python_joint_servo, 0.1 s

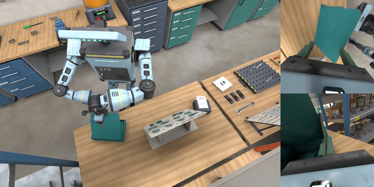R joints 70 29 -110 112 -36 -93 111, 482 -100 116, 100 2 -3, 1 -100 -3, 2. L joints 108 14 -86 82 93 -95 -16, 494 28 281, 8 -1 -100, -99 -10 -8, 85. Torso joints 508. Base. Camera 766 335 1151, -49 -8 -87, -10 99 -4
right.servo_j([1.226, 0.503, -1.922, 1.949, -0.634, -1.621, 1.930])
right.gripper.move(0.002)
left.servo_j([1.878, 0.246, -1.493, 1.436, 1.617, -1.658, -0.278])
left.gripper.move(0.085)
torso.move(0.508)
base.move(0.000, 0.000, 0.000)

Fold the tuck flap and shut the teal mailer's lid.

right.servo_j([1.225, 0.503, -1.920, 1.951, -0.619, -1.615, 1.928])
right.gripper.move(0.000)
left.servo_j([1.846, 0.192, -1.518, 1.361, 1.605, -1.637, -0.374])
